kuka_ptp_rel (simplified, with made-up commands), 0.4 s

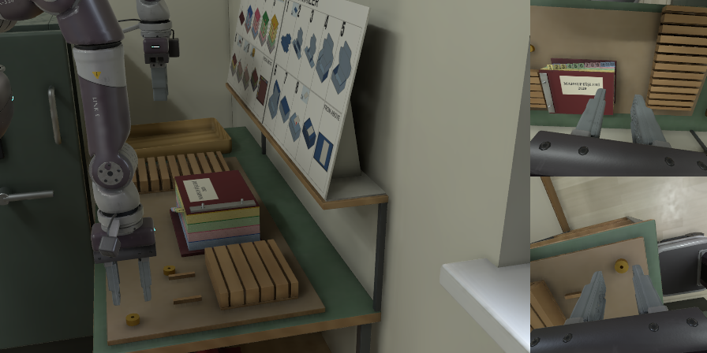R joints 31 60 5 114 -21 0 -98, 356 -367 833, 2 -1 -100, -100 4 -3, 38. L joints -16 26 15 96 0 43 9, 455 73 1055, 0 0 -100, 13 99 0, 36. Torso joints 788. Base. Camera 374 -1288 1391, 21 91 -37, 97 -23 -2

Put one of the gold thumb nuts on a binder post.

R: PTP_REL {A1 0.02, A2 5.17, A3 -9.59, A4 5.02, A5 6.94, A6 1.23, A7 -8.00}
L: PTP_REL {A1 -0.02, A2 0.11, A3 -0.10, A4 -0.08, A5 -0.01, A6 0.09, A7 0.03}
